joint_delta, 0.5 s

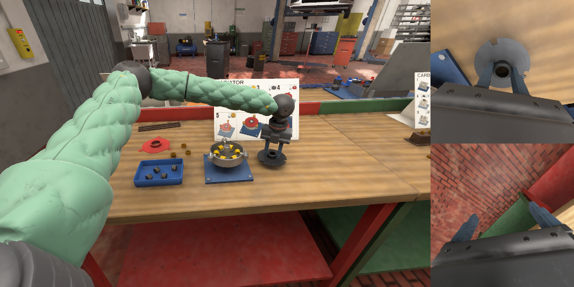R joints 114 78 -99 107 -81 102 -151, 661 -560 223, 0 0 -100, 0 100 0, 110. L joints 103 39 -109 98 -82 78 63, 816 172 39, 0 0 -100, 12 -99 -1, 38. Torso joints 623. Head 31 32. Camera 140 43 503, 72 43 -54, 51 -86 -1

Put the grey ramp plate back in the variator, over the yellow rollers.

R500500500500500500500500 L581580520572547571490463 E500500
